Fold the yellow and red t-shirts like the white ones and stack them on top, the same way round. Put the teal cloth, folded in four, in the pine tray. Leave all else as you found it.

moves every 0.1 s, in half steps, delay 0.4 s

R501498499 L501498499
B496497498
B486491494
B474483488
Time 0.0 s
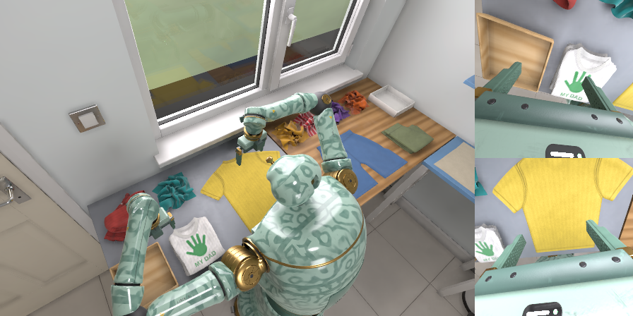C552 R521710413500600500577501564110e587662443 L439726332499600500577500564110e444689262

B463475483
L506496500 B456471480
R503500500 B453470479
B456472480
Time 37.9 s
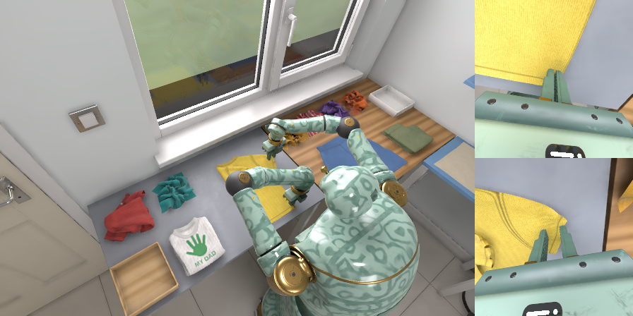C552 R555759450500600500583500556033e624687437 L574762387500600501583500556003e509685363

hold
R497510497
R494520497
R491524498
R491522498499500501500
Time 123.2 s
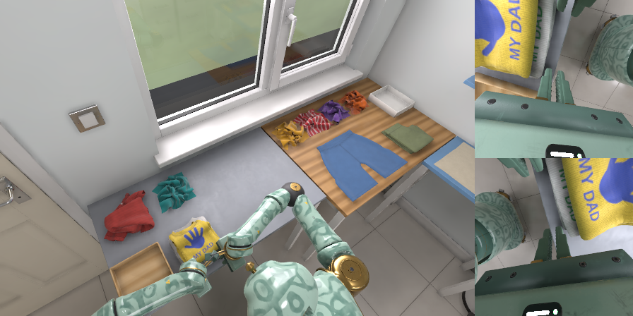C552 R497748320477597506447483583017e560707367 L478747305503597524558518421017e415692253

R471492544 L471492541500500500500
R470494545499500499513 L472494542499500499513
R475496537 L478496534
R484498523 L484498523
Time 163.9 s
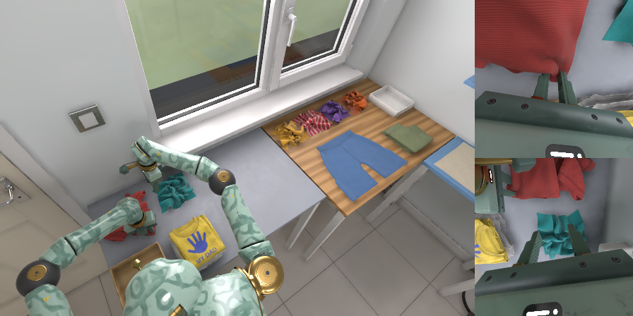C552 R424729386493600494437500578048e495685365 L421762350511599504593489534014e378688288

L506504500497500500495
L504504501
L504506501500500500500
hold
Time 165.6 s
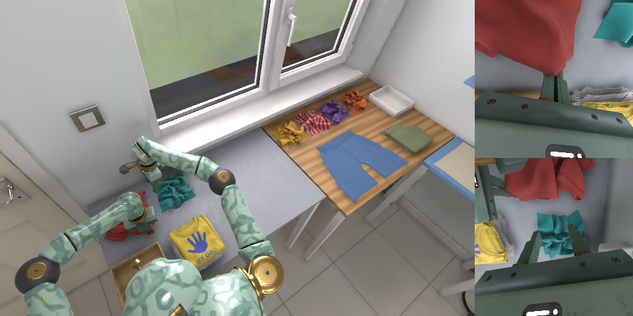C552 R424729386493600494437500578048e495685365 L422753350506600502592493538003e380682289

L472444486509488508500
L469444483509488508500
L465446482509488508500
L465450482508488510500
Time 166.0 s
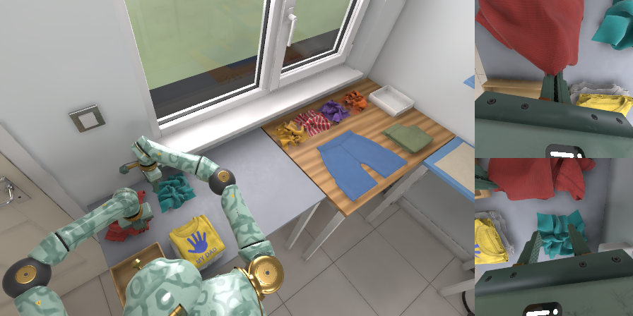C552 R424729386493600494437500578048e495685365 L419742348501600506589497545003e380673286

L464454483508488510500
L465458485509486508500
L464462486510486509500
L463464488510486509500
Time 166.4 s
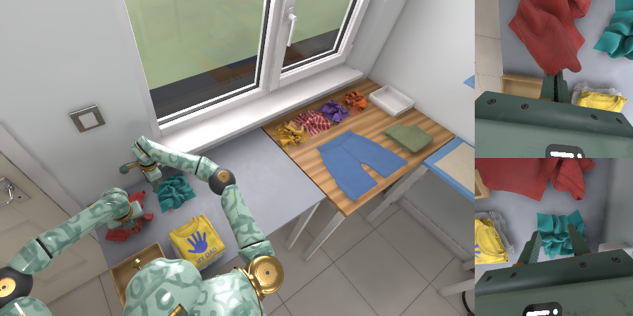C552 R424729386493600494437500578048e495685365 L412730345494599512585499553003e378664278

L466470490509488508500
L467472492509488508500
L469476493509490508500
L471480493507490507500
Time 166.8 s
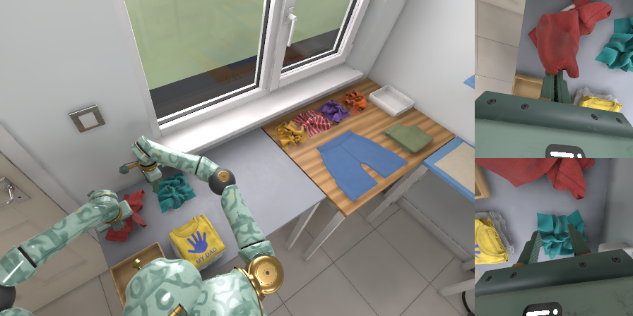C552 R424729386493600494437500578048e495685365 L404722341486597518580501560003e376658271

L476484494506492505500
L481488494504494504500
hold
hold
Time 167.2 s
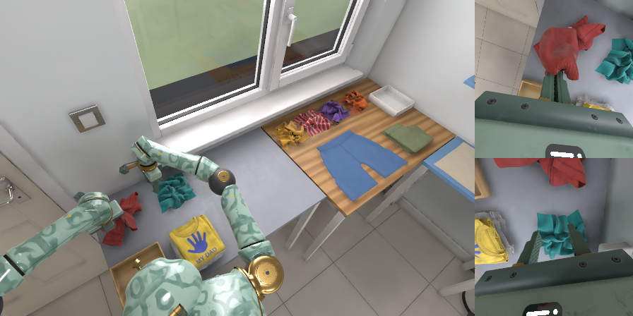C552 R424729386493600494437500578048e495685365 L397717340479595523575501567003e374655265

L500498500
hold
hold
hold
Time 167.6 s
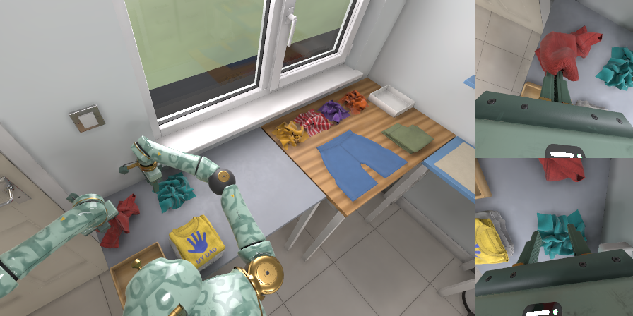C552 R424729386493600494437500578048e495685365 L394715339476594524572500569003e373653262

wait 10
R504496498503498500500 L500494500
R510494498504494498500 L501488501501500501500
R514492496506490497500 L503482503503500503500
R515492495506488497500 L503482503503500503500
R517490496506488497500 L500480503503502503500
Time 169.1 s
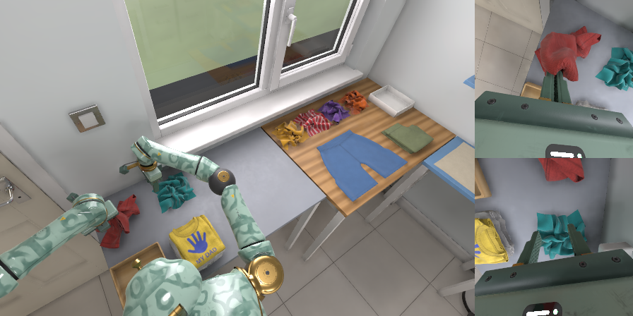C552 R424729386493600494437500577048e495685365 L394715339476594524572501569003e373653262

R520490496506486497500 L502478504503502503500
R521488495507486495500 L502476504504502504500
R521488495507484495500 L500474506504500504500
R522488496507482495500 L500472506504500504500
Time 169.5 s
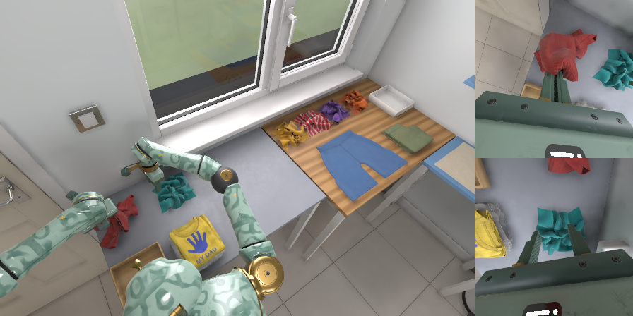C552 R427728386495600498431498573048e497684366 L394712340475593526572501569003e374652262

R522486496508482494500 L500470506504502504500
R525486496508482494500 L502468504504502504500e496502496
R525484493508480494500 L500466506506502503500
R525484493511478494500 L502466507507502504500
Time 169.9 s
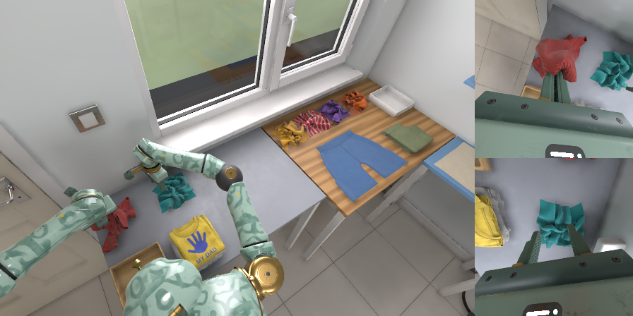C552 R431726385498600502424497564048e501682366 L394707341473592528573500568003e375651261

R528484493511478494500 L502466507506502505500
R528480493510476492500 L503464506506502505500e504498504
R528480493510476492500 L502462507506502505500e499504504
R527480494512474492500 L502462507506502505500e500502503
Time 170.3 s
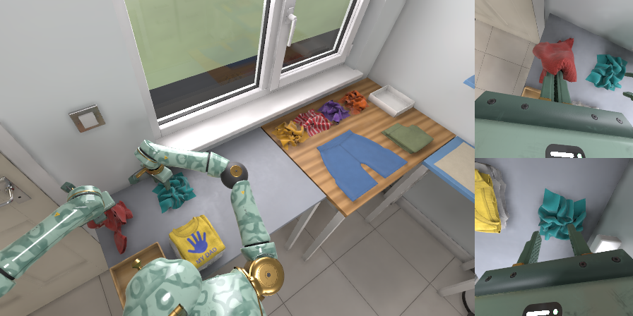C552 R436723385501600508415497553048e505678367 L394700343471590532574500567003e376650261

R527480494512474492500 L503460506506502505500e507492498
R528478493512474492500 L503458506507502507500e510490498
R526478492511474494500 L503458506507502507500e504496501
R525478493513472498500 L503458506506502505500e502502504
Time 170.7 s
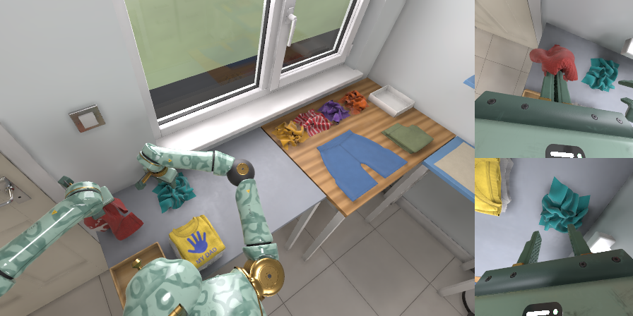C552 R441720383504599517407497537048e510674367 L394693344468588536575500566003e376649261

R522476493517472502500 L503458506506502505500
R522476493519470503500 L503458506507504507500
R522474493517470505500 L504456504509504508500
R525472493517470505500 L504454504510502507500e504496501
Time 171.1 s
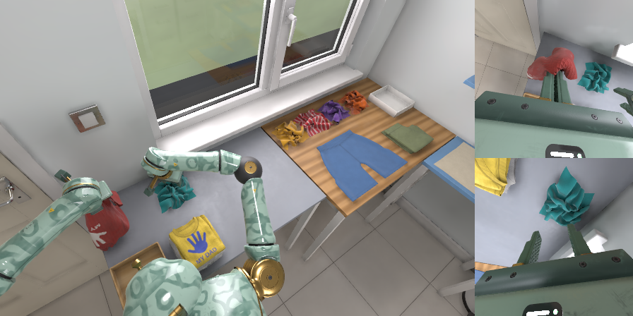C552 R447715382504596526402499518048e516670366 L395685346466585541576500565003e377648261

R525474493517470505500 L506456505510502507500e500504506
R522474493517468505500 L504458504510502507500e502500504
R520474493517468505500 L504456504510502507500
R521470492519468503500 L506454503510504507500
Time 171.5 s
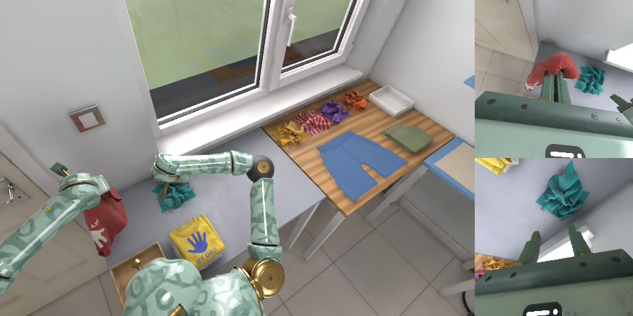C552 R452710381494592538400495495048e525667366 L395676347463581546578500563003e379647261

R522470490519468503500 L506454503509504508500
R519472491517470505500 L503456503509502508500e507496501
R517472491517470505500 L506456503510502507500e503504508
R515472489517468505500 L506458503510502507500
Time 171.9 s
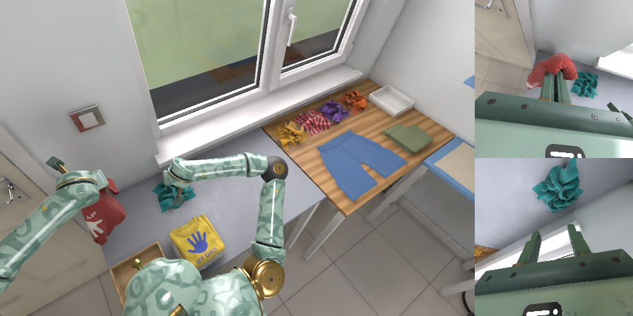C552 R456705380480586547404493472048e536667366 L396667348460576552579499561003e380647262

R514472488517468505500 L504456501510502507500
R512472487517468505500 L507456501510504507500
R511472485517470505500 L504456501509504508500
R506472484515470511500 L504458501509502508500
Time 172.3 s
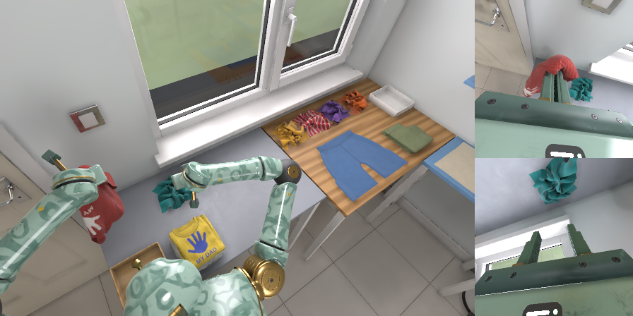C552 R460699378466579552413496450048e547668364 L397658349458570558580499560003e381646262

R503472484512470516500 L507458501510502507500e504500504
R503474484509470519500 L507458501510504507500e502506513
R503474484508470521500 L504460501509502505500e503504511
R502474483508470521500 L504462501509502505500
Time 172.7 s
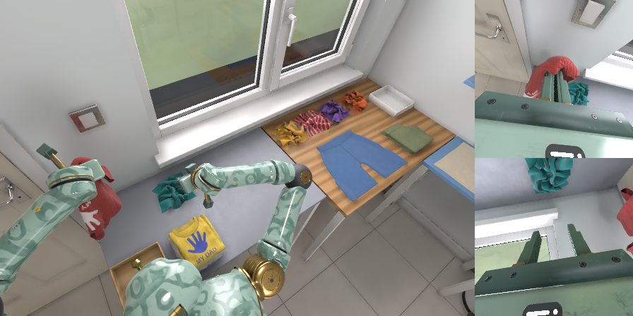C552 R462693376451570552427500432048e556672362 L398649349456564563582500558003e383644262

R502474480508472521500 L506462500510500507500
R501474482507472520500 L507462498509500508500
R499476483508472518500 L507462498507500507500
R502476483508474518500 L507464495509500505500e507498504
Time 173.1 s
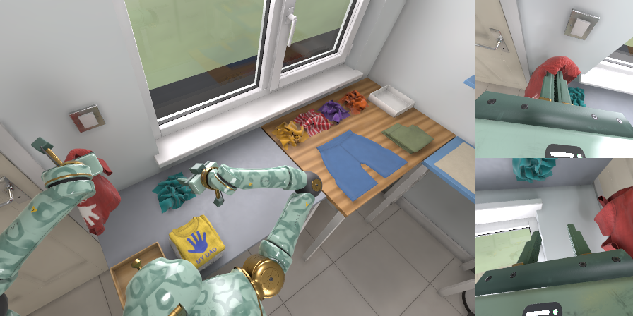C552 R463688372432559543444495417048e566679360 L399641350454558567582500557003e384644263

R501476482507474520500 L507466495509500505500e505504510
R498478482505474518500 L507468495509500505500e506502508
R499478483506476517500 L507470495507500504500
R499478483506478517500 L508470494507500504500
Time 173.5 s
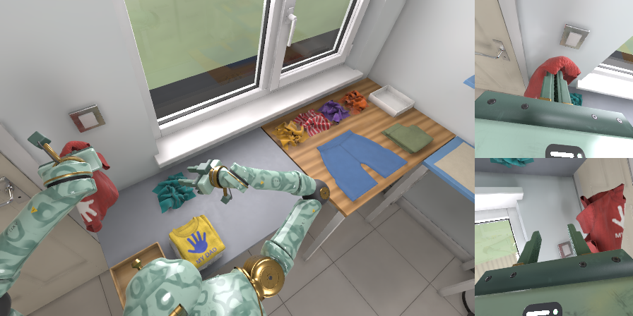C552 R463683369417546531462494408048e574685356 L400633350452552570583500556003e387642263

R499478483508480515500 L507470493506500505500
R499480483506480514500 L507472495506500505500
R501484484505480513500 L506476497507500504500e506500505
R499484486505482513500 L507478495507500504500e503504511
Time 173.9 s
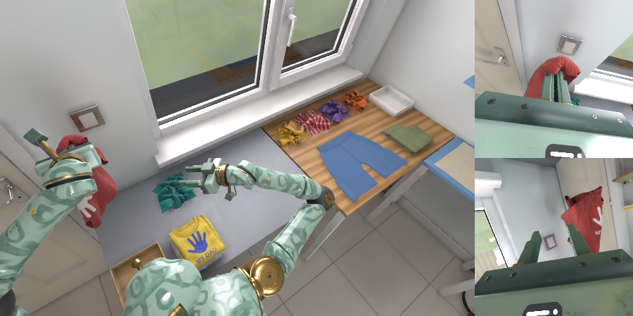C552 R463678365407534517479494402048e578690353 L402627349450547573583500556003e388642265

R499486486503484511500 L505478494504500504500e505504510
R499486486503484511500 L504480496504500504500
R498488487505486510500 L504482496
R498488490503488508500 L506484497504500501500
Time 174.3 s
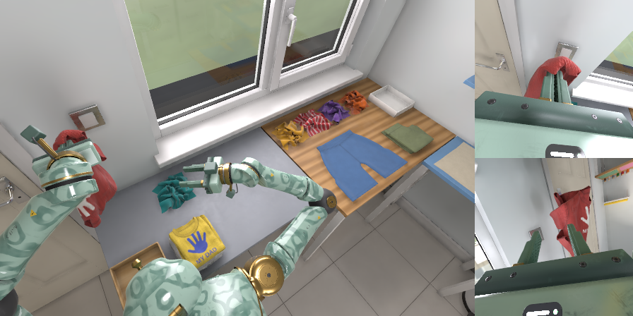C552 R463674362403524505494497400048e581692352 L403622349449542575583500556003e390641265

R500490492502492507500 L506486497504500501500
R500494494502496504500 L503492497
R500496497
hold
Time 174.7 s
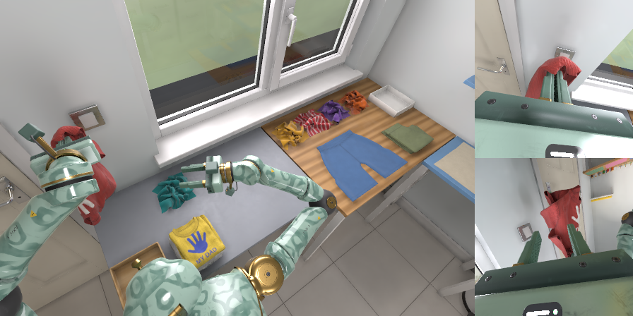C552 R462671360401516496504500400048e581693351 L404618348448539576583500556003e391641266

hold
hold
hold
hold
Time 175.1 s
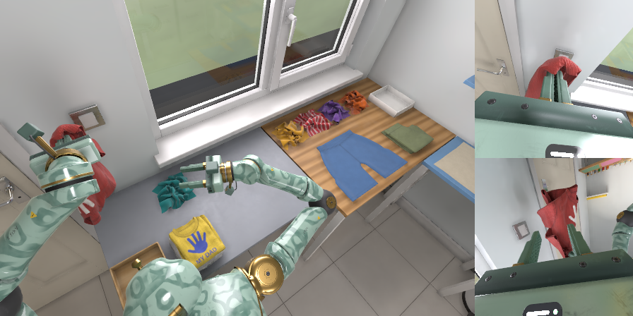C552 R462670360401514494506501400048e581693352 L404617348448537577583500556003e392641266

hold
L501498499
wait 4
R506494500500498500500 L504516496494500497500
R513488501 L505536491487500494500
R520484502499498501500 L507556490480500487500
R523480502500496503500 L508568485475500483500
R526476504500496503500 L512578484471500482500
R527474506500496503500 L512582484469500480500
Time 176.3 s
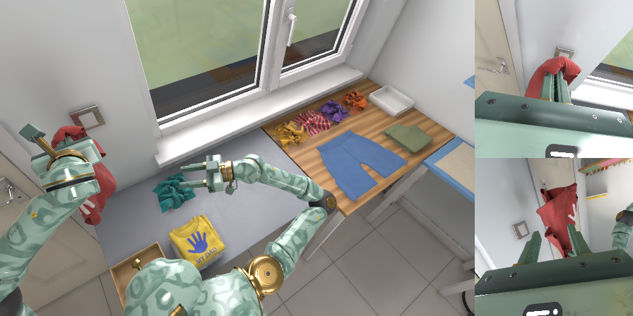C552 R463670360401514493507501400048e581693352 L405619347448540576583500556003e392641266

R529474504 L512582484469500480500
R526476504499498501500 L510574483472500483500
R520480502499498501500 L511560485477500487500
R514484502500498503500 L508544488483500490500
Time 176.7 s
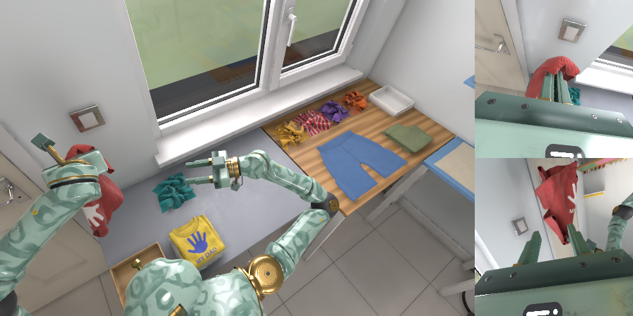C552 R468666361401512491509500400048e583694350 L407634345454558567583500556003e389641265

R508492500 L505524494490500493500
R503496500
hold
hold
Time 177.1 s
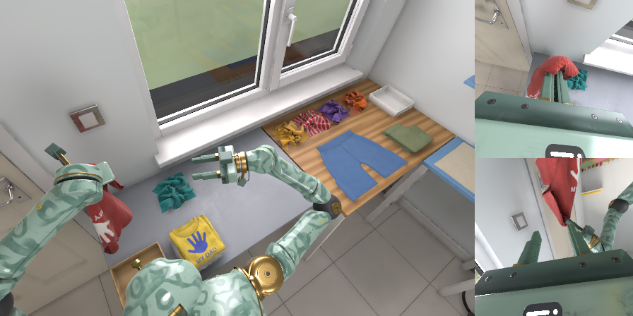C552 R473661362401511489511500401048e584694348 L409648342462574555583501556003e387642264

hold
hold
hold
hold
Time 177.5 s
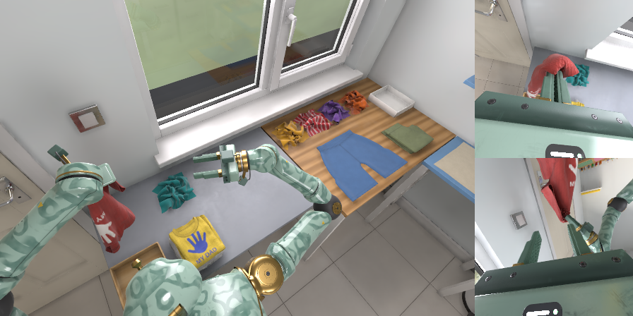C552 R473661362401510489511500401048e585694348 L409650342464577553583501556003e387643264

hold
hold
hold
hold
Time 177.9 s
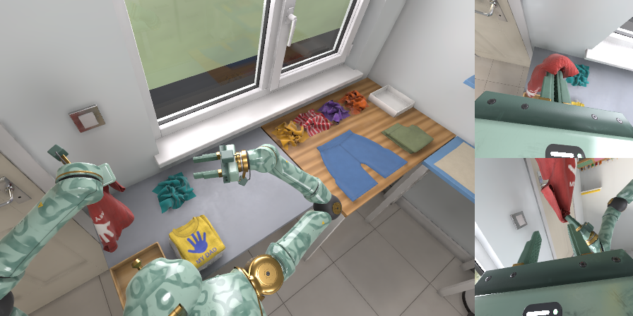C552 R473661362401510489511500401048e585694348 L409650342464577553583501556003e387643264

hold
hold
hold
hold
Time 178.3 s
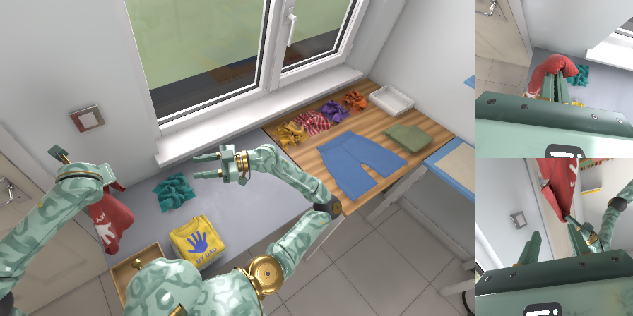C552 R473661362401510489511500401048e585694348 L409650342464577553583501556003e387643264

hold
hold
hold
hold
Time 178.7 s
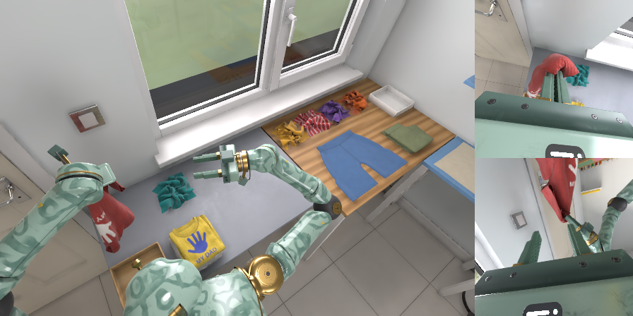C552 R473661362401510489511500401048e585694348 L409650342464577553583501556003e387643264

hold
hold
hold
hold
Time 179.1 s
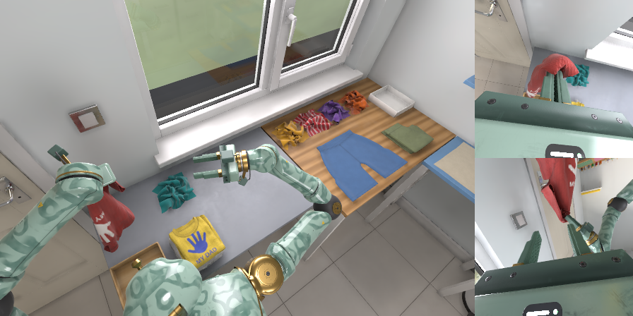C552 R473661362401510489511500401048e585694348 L409650342464577553583501556003e387643264

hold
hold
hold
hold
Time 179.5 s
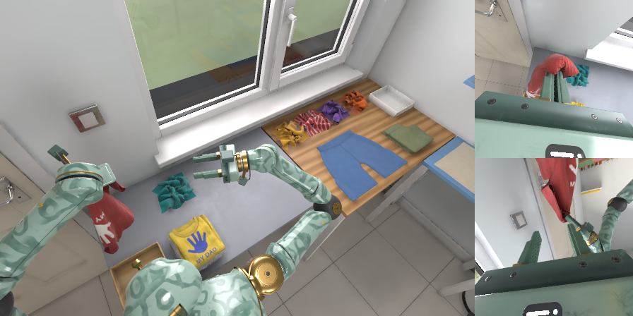C552 R473661362401510489511500401048e585694348 L409650342464577553583501556003e387643264

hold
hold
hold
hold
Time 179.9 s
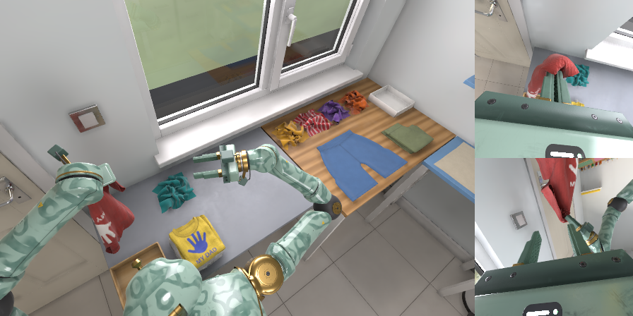C552 R473661362401510489511500401048e585694348 L409650342464577553583501556003e387643264

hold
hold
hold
R493500499500504497500
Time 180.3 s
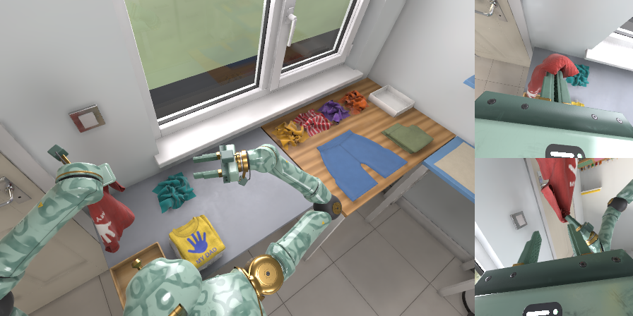C552 R473661362401510489511500401048e585694348 L409650342464577553583501556003e387643264

R486502498498508496500
R477502498500512494500
R470502497500514494500
R463504496498518493500
R456506495500520492500
R449506494498522490500e464466524
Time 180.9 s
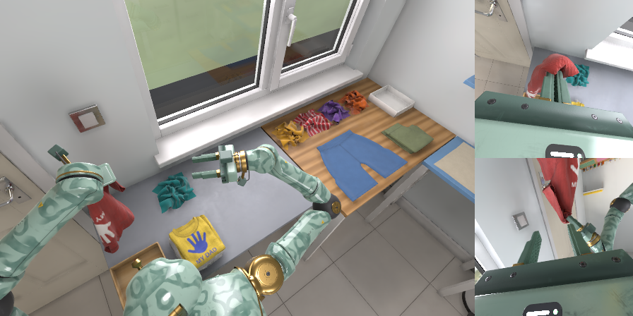C552 R472661362401512492508499400048e584694349 L409650342464577553583501556003e387643264

R442508493498524490497
R437508492498526490500
R433512491498526490500
R430512491500526492500
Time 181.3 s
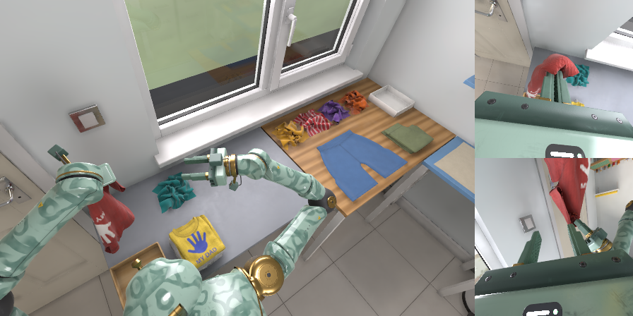C552 R464662362402517503497499400048e579691353 L409650342463577553583501556003e387643264

R430514488500524492500
R431514486500520492500
R434516486498516493500
R436520485
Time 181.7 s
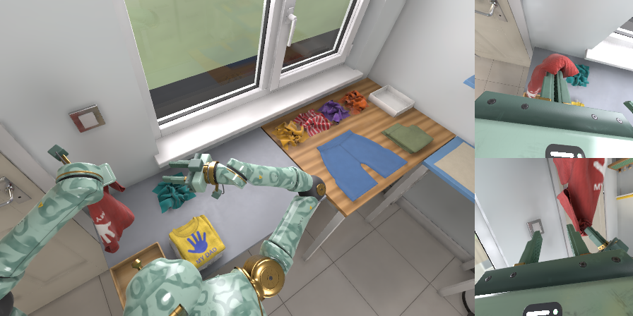C552 R451664360405525519480498402045e568681359 L409650342463577553583501556003e387643264

R438524485e434480510
R450524487
R460520488
R477510493
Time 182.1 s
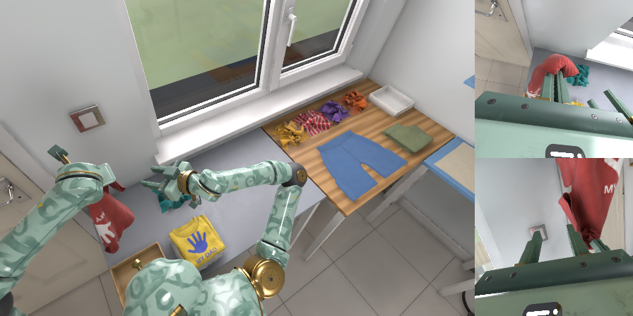C552 R436667357410531532467500406045e550671364 L409650342463577553583501556003e387643264

hold
hold
hold
hold
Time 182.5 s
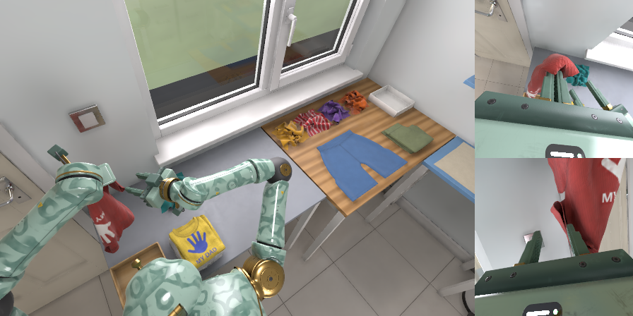C552 R425673354411531533465500406045e539669366 L409650342464577553583501556003e387643264

hold
hold
hold
hold
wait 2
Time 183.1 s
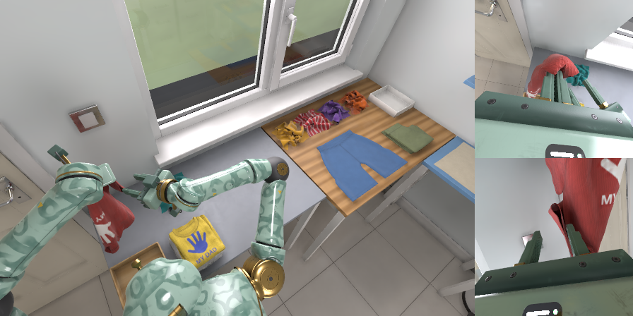C552 R424673354411531533465500406045e537669366 L409650342464577553583501556003e387643264

R492502500
R485504502
R475508504501502501500
R469510507
R462512509
R461512510
R464510513
R467510513
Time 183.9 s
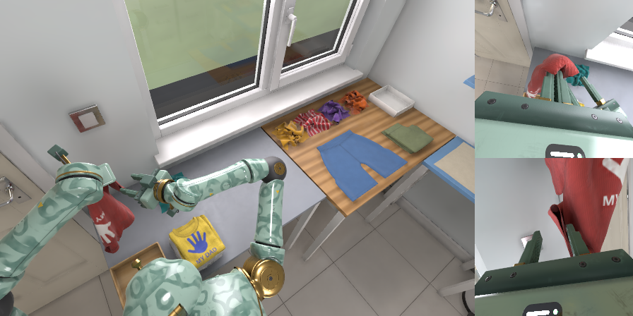C552 R421674354411531533465500406045e534669366 L409650342464577553583501556003e387643264

R472508510
R479506508
hold
R497500500
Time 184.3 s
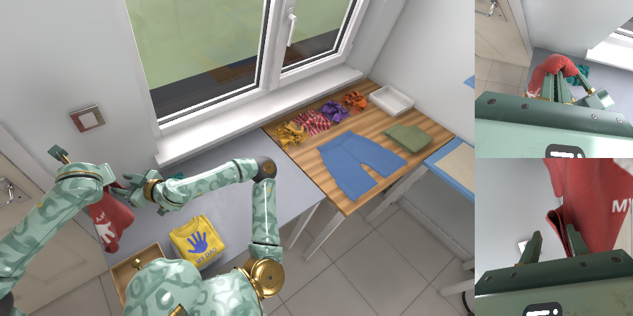C552 R413677357411531534465500406045e527670367 L409650342464577553583501556003e387643264

hold
R501498499500500500460
R501498499500500500460
R501498499500500500466
